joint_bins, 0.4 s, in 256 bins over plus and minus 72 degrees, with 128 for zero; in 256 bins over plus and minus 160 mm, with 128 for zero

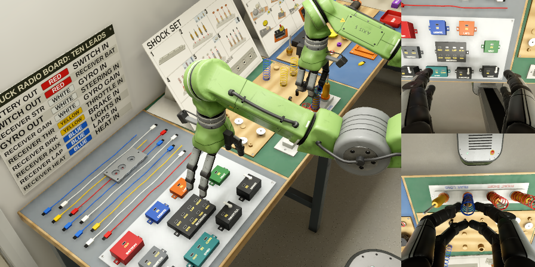R joints -10 -20 62 68 125 141 46, 457 -129 94, 0 0 -100, 0 100 0, 20, tips 19 -18 147, 18 18 146, -18 8 143, -18 -7 143. L joints 16 -19 78 53 122 146 -165, 472 311 151, 0 0 -100, 0 -100 0, 126, tips 18 74 147, 18 -74 147, -18 -74 147, -18 74 147. Torso joints 808. Base. Camera 34 832 910, 49 -54 -69, -79 -61 -8

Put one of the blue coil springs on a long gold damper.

128 128 129 128 128 128 128 43 128 120 130 128 139 131 128 130 129 128 126 129 128 128 128 128 128 128 128 255 128 128 128 128 128 128 128 128 128 128 128 128 128 128 128 128
